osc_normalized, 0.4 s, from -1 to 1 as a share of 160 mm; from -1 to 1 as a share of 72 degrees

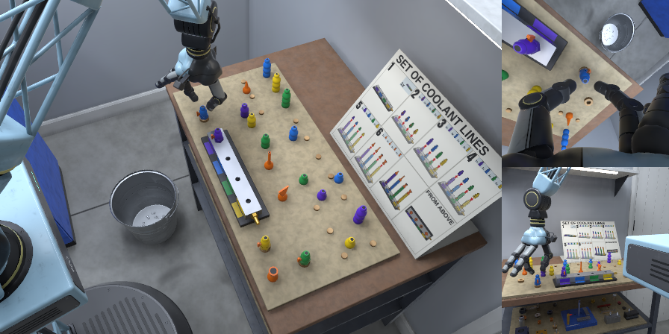R 620 300 96, -3 5 -100, -42 91 6, 32, tips 0 -29 176, 30 125 157, 0 26 178, -30 124 157. Base. Camera 298 -450 957, 30 47 -83, 84 -54 0

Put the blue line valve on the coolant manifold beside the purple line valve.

[0.000, 0.001, -0.057, 0.000, 0.000, 0.000, 0.58, 0.000, 0.000, 0.000, 0.000, 0.000, 0.000, 0.000, 0.000, 0.000, 0.000, 0.000, 0.000, 0.000, 0.000, 0.000]
